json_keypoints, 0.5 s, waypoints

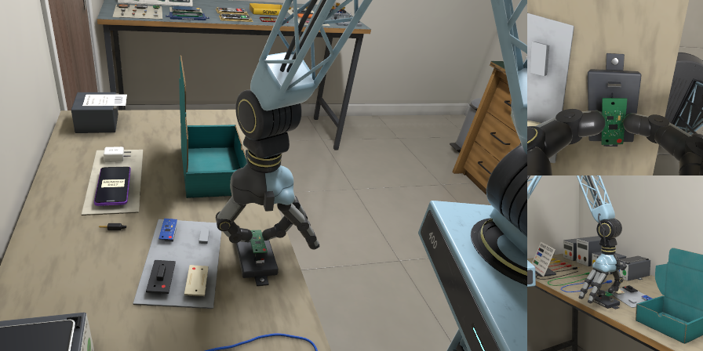R 471 -142 47, -2 -1 -100, -98 -22 2, 19, tips 0 -23 157, 30 108 170, 0 19 160, -30 108 170. Base. Camera 504 498 624, -4 -83 -55, -100 -1 9
{"arm": {"points": [473.3, -141.2, 166.9, 490.1, -137.8, 46.5, 451.6, -146.5, 47.3], "thumb": [0.0, -23.4, 157.4], "index": [30.3, 107.8, 169.5], "middle": [0.0, 19.3, 160.1], "ring": [-30.3, 107.9, 169.5]}, "base": [0.0, 0.0, 0.000]}

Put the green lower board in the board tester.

{"arm": {"points": [478.7, -140.5, 147.4, 484.1, -140.5, 26.9, 459.9, -146.0, 28.4], "thumb": [0.0, -22.3, 156.8], "index": [30.3, 107.5, 169.7], "middle": [0.0, 15.6, 157.7], "ring": [-30.3, 107.5, 169.7]}, "base": [-0.2, 0.0, 0.000]}
